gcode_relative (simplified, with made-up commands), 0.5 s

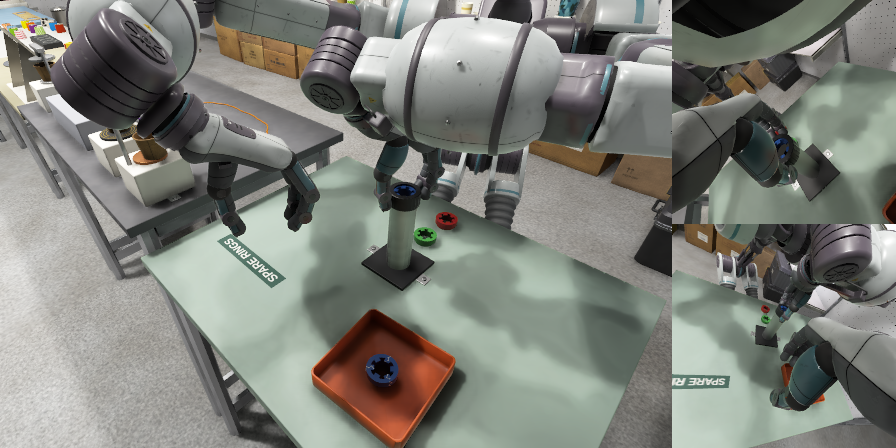R 677 -261 216, 0 0 -100, -64 76 0, 56, tips 22 19 153, 30 96 155, 6 96 155. L 480 -103 169, 0 0 -100, 79 -62 0, 59, tips 21 -19 153, 30 -97 155, 6 -98 154. Camera 1043 6 544, -73 -31 -61, -38 93 -3

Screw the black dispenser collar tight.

T1 G91 G1 X0.1 Y0.1 Z0.0 A0.0 B0.0 C0.0 S56.8
T2 G91 G1 X-1.0 Y0.6 Z-0.1 A0.5 B-0.2 C53.1 S63.2
T2 M100 (thumb) 1.2 -1.1 0.0
T2 M100 (index) 0.1 1.1 0.0
